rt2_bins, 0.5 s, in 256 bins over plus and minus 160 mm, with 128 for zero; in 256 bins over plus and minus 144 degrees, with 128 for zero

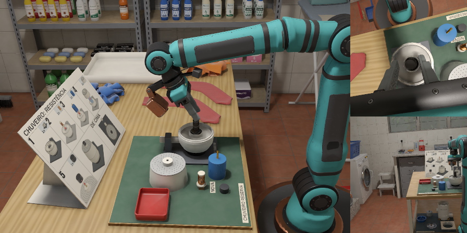R 509 -2 171, -50 4 -87, 7 100 0, 40. Camera 564 1036 805, 1 -85 -53, -100 1 -3

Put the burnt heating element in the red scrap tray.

0 128 128 105 128 128 128 162
